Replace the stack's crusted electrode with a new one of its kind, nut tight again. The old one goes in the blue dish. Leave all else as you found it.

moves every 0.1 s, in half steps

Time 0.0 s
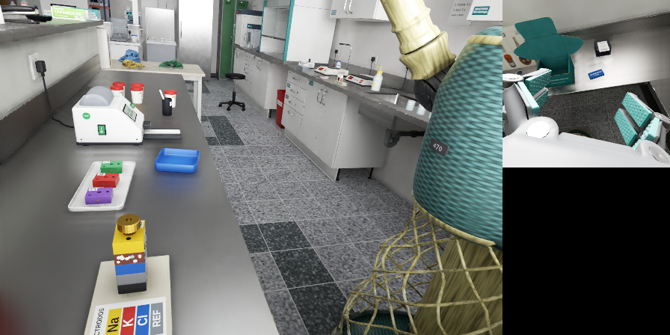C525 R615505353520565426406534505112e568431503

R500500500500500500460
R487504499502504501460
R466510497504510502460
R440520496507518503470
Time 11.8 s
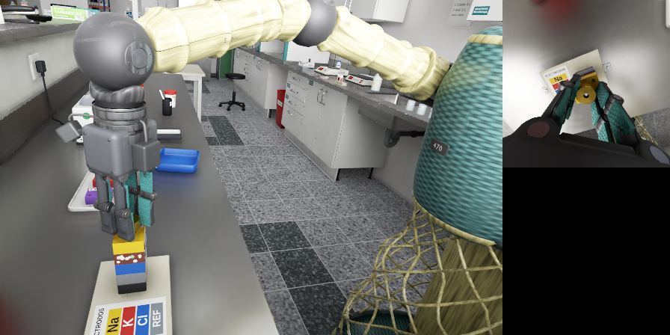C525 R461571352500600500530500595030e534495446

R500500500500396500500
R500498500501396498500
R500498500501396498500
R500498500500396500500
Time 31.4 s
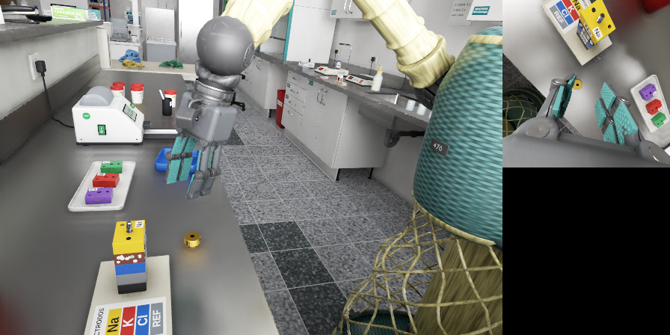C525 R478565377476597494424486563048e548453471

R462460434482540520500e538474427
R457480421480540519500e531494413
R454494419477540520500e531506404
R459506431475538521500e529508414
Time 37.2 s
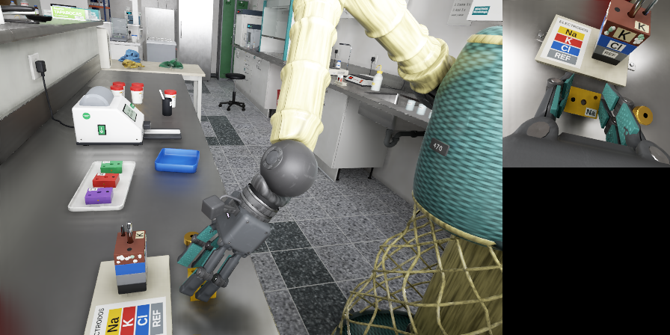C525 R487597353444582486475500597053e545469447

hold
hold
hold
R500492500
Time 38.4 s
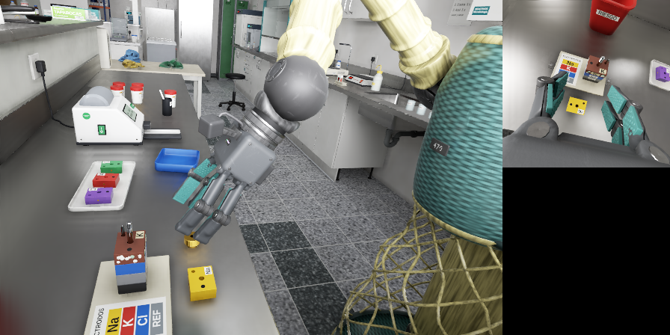C525 R484565353444582485475500597072e550455459

R436458501
R421486499
R424510498
R440528496e480538486
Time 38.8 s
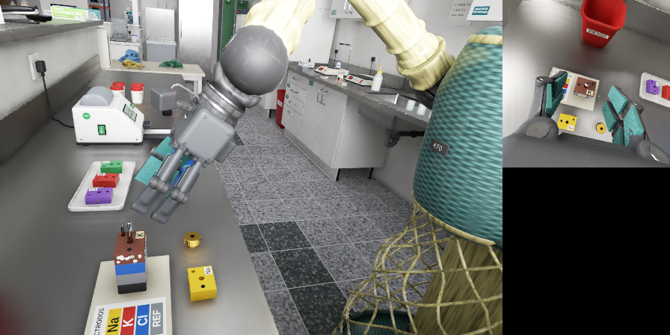C525 R469561353445582486475500597072e545461461

R460546495
R475558493
R478564494
R480560495
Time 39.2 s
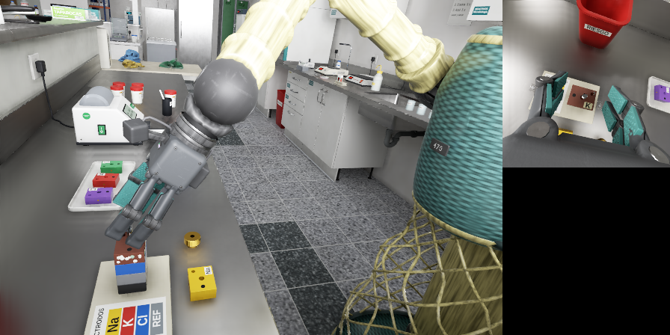C525 R462571352444582486475500597072e541470457

R486542496
R493526497
hold
hold
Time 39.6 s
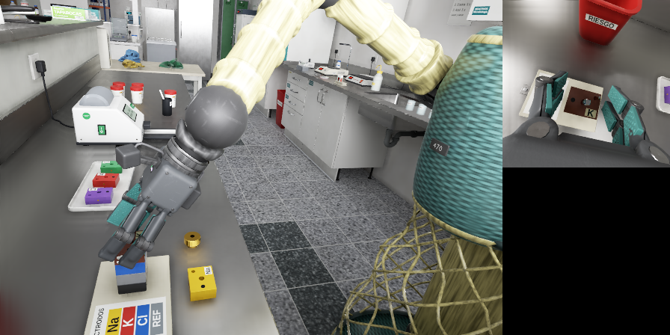C525 R459579351444582486475500597072e539475454

hold
R500500500500500500473
R500500500
hold
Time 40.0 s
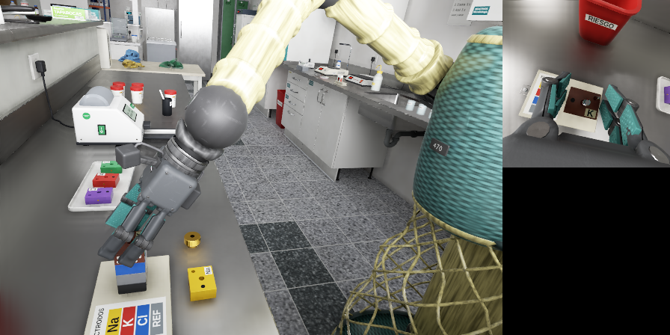C525 R459579352444582485475500597053e539475454

hold
hold
hold
R500482500
R500462500
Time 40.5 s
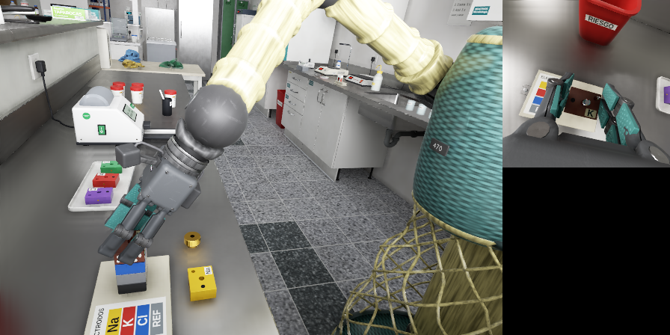C525 R459578351444582485475500597053e539474455

R500452500
R500452500
R500450500
R502450501
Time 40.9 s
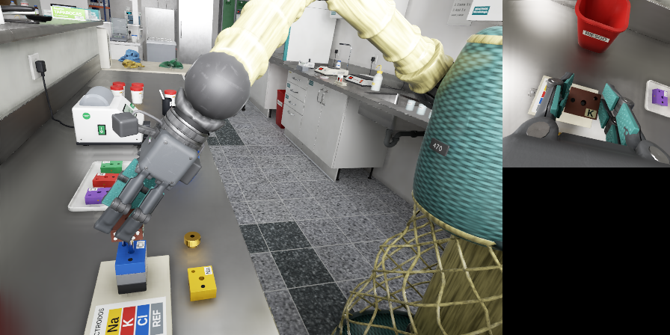C525 R459567352444582485475500597053e541470457

R502452505
R501458518
R496474547500502500500e508468535
R494490574500504500500e507466552
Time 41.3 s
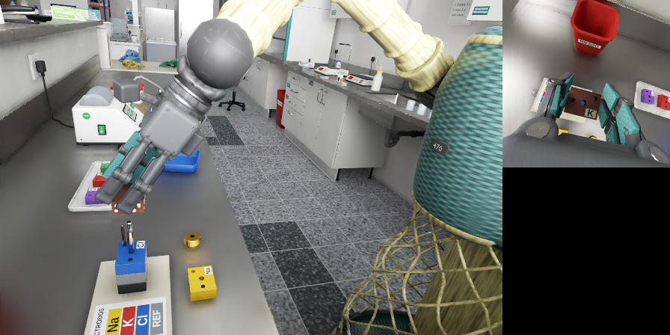C525 R459559357444582486476500597053e543464463

R496500595500506500500
R495506606500508500500
R495512606500506500500
R493516605501506498500
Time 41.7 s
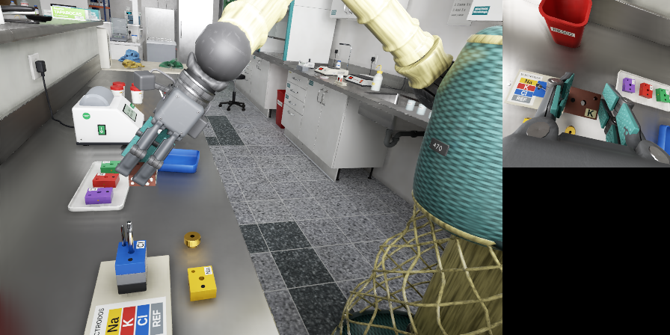C525 R458560379443581488480500598053e544457479

R493520605501506498500
R493520607501506498500
R495520606500506500500
R495522606502508501500
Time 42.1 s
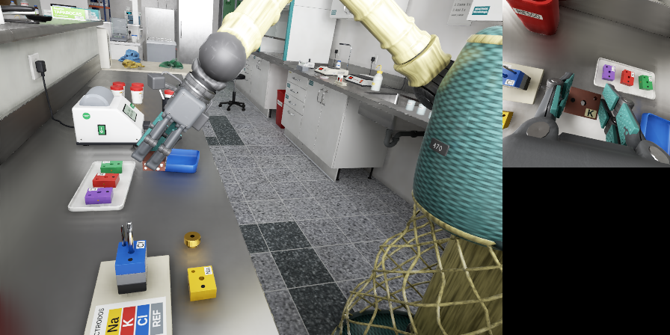C525 R456564402443581490484501599053e545455495

R494524603503508499500e510492560
R494522603501506498500e510494564
R493522605500506500500
R494522608500506500500
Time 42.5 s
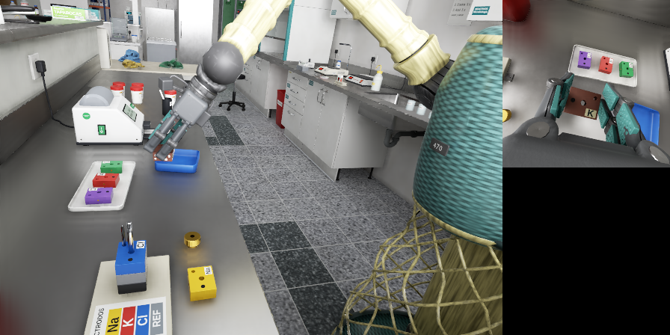C525 R455570426442581493489500599053e547454510

R494522603500506500500
R495522601500506500500
R494522603503506499500
R494522603503506499500
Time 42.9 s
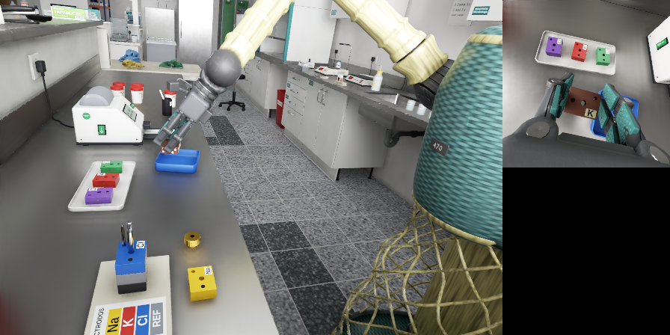C525 R454575449442582496493500600053e549456525

R494520603500506500500
R495522597500506500500
R496522575500506500500
R498524552
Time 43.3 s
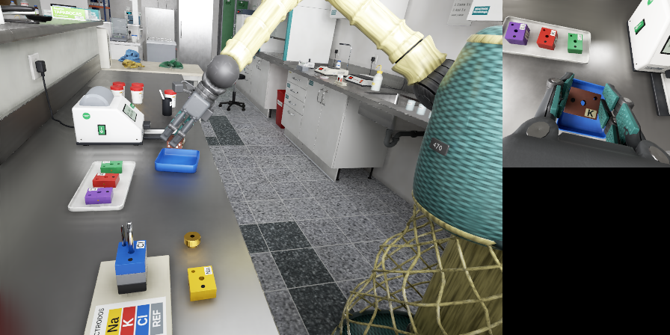C525 R453579468442582498497500600053e552459539

R498522528
R499518513502502501500
R500510504
hold
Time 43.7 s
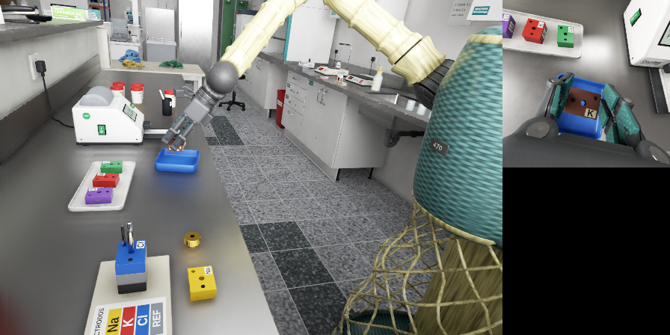C525 R452584474442581499499500600053e552461541

hold
hold
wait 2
R499498497
hold
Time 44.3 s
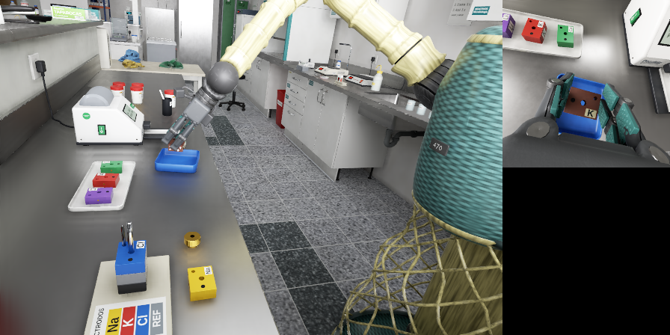C525 R452584474442581500499500600053e552461541

R501498498
hold
hold
R502516496498496499500
R503534495498494499500
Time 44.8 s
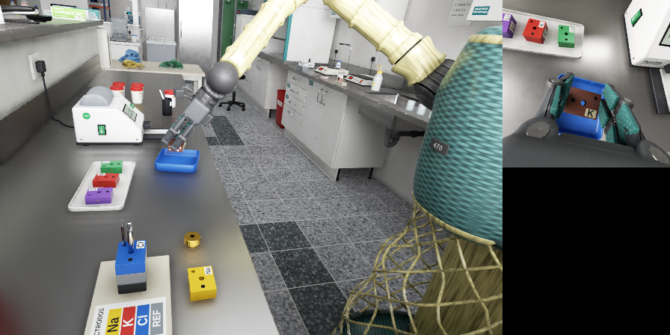C525 R452585474442582499498500600053e551462541

R501542498500496500500e485520495
R502540501
R503532499
R502526496
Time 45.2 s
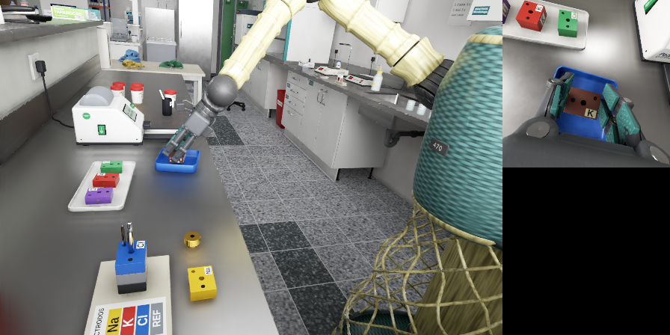C525 R453594473442582498496500600053e548467540

R501516498
R500508500
hold
hold
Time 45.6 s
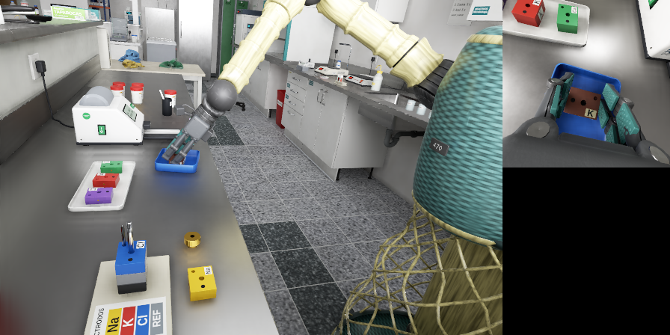C525 R453596473442582498496500600053e547468540

hold
R501502498
R501506498
R500498500
hold
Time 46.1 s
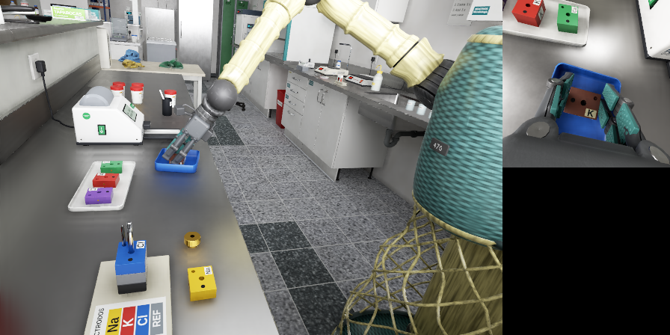C525 R453596473442582498496500600053e547468540

R500500500
hold
hold
hold
R501500498500500500511
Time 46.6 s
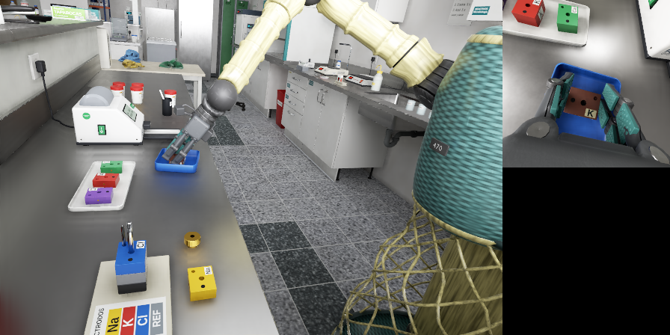C525 R453596473442582498496500600053e547468540

hold
hold
hold
R500494500
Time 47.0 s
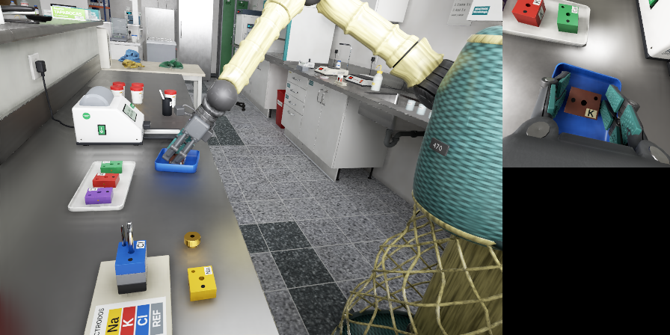C525 R453596473442582498496500600064e547468540

R500476500
R499460497501498498508
R495456491505484494500e517458477
R488458483508470488500e514452460
